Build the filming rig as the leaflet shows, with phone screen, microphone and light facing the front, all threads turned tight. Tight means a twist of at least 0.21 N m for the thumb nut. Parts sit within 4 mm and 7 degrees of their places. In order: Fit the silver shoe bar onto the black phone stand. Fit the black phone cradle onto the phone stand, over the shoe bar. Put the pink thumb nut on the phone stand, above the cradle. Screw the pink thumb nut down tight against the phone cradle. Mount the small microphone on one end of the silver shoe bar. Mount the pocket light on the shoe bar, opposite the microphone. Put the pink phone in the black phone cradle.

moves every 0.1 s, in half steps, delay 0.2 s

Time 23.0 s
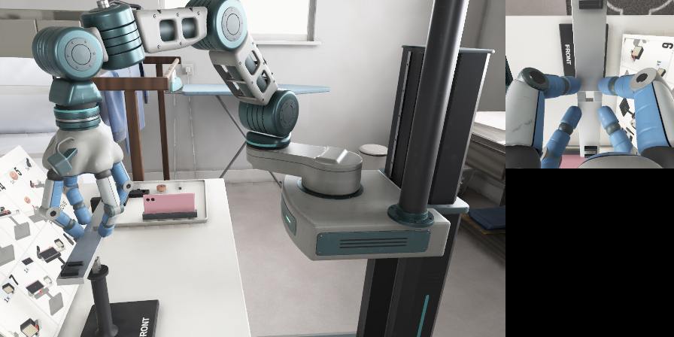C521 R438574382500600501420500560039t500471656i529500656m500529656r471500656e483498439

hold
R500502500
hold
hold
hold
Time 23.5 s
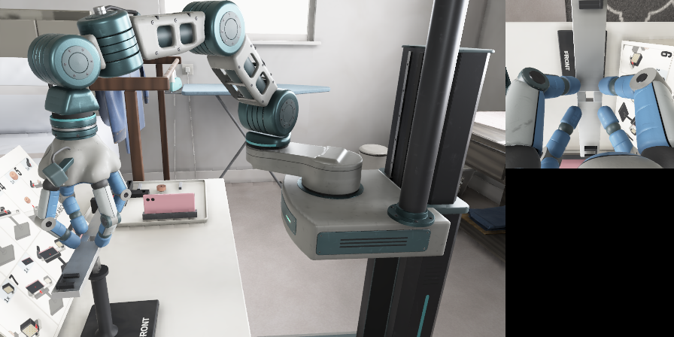C521 R437576380500600500420500560039t500471656i529500656m500529656r471500656e482500436

R501504502
R499510503
R499518506500502500500
R499522506
R499520503
R500518500
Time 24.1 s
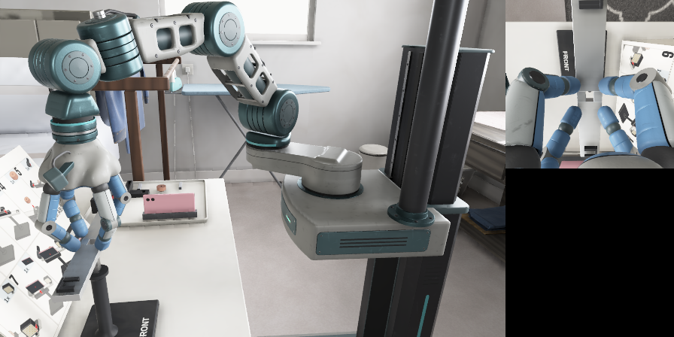C521 R437579381500600500421500561039t500471656i529500656m500529656r471500656e481500436

R500514500
R500510500
hold
hold
hold
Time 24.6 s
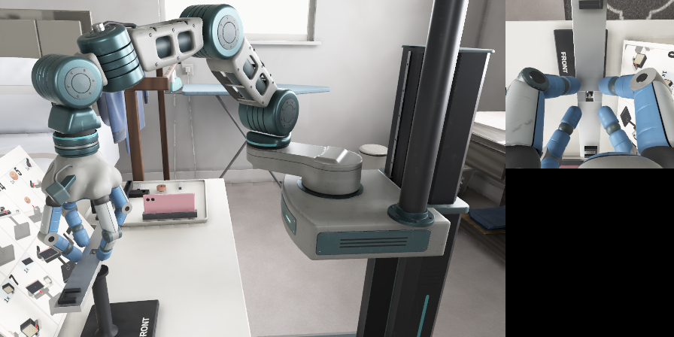C521 R437583381500600500421500561039t500471656i529500656m500529656r471500656e481501436

R501500502
R499504503
R499508503499498498500
R501510502
R500508500500500500500
R502506499
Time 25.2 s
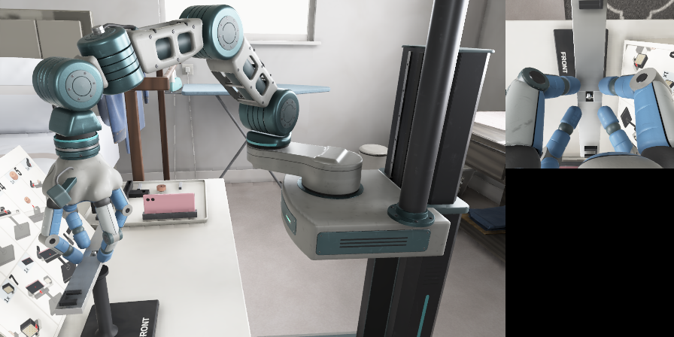C521 R437584381500600500420500560039t500471656i529500656m500529656r471500656e481502436

hold
R500500500
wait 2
R500502500
R500506500
R500512500
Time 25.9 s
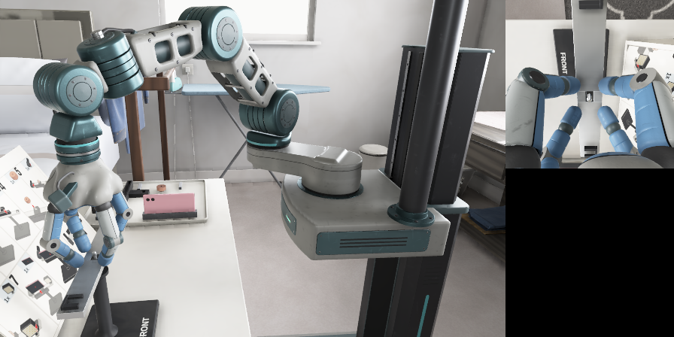C521 R437586381500600500420500560039t500471656i529500656m500529656r471500656e480502436

R500516500
R500516500
R500512500
R500508500
hold
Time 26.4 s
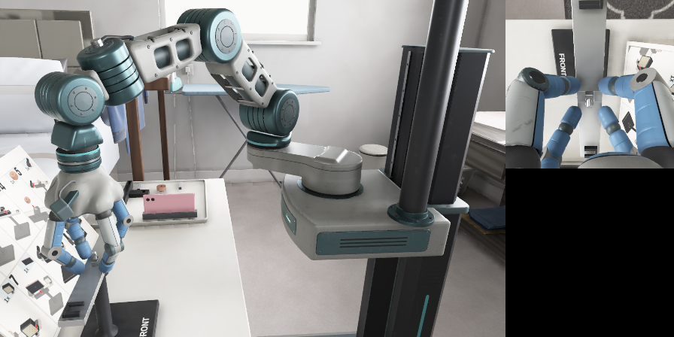C521 R437589381500600500420500560039t500471656i529500656m500529656r471500656e480503435

hold
R500502500
Rt500509496i484500492m500483492r517500492
Rt500498500i499500499m500499499r501500499
Rt500490501i511500501m500510501r490500501
Rt500488502i513500502m500513502r488500502
Rt500489502i513500502m500514502r486500502
Rt500496501i506500501m500507501r493500501
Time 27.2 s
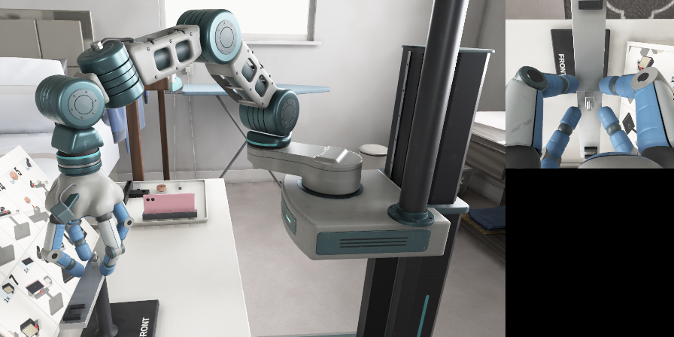C521 R437590381500600500420500560047t500466656i532500656m500532656r468500656e480503435

Rm500502500r498500500
Rm500499500r501500500
R500498500
R501496502
R499490506
R497482514
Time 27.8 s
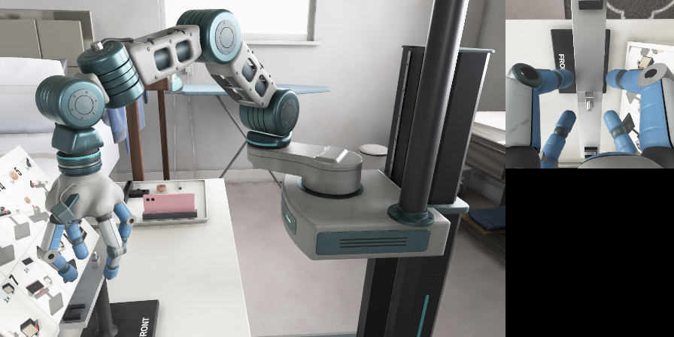C521 R437590381500600500420500560063t500459658i541500657m500541657r459500657e480503435

R487476536
R480476562
R472482588
R469488602
R468494607
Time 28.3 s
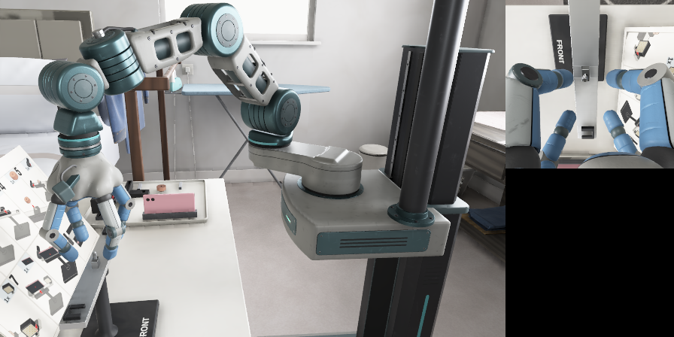C521 R434585390500600500420500560063t500459658i541500657m500541657r459500657e481500440

R469498609e504494563
R470502608e506498562
R472504610
R470504608
R470506608
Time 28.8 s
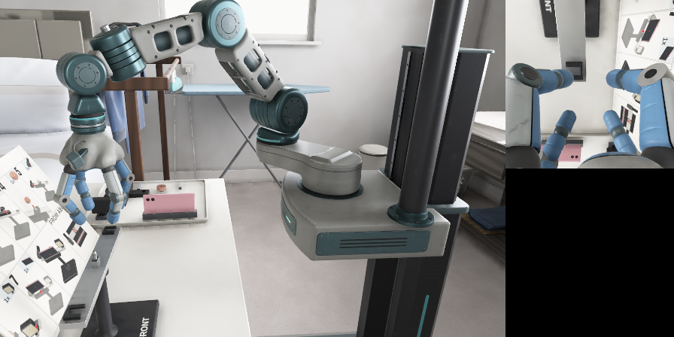C521 R425584421500600500420500560063t500459658i541500657m500541657r459500657e482497460

R472508610
R472508610
R473508608
R473510608
R474512610e493514549
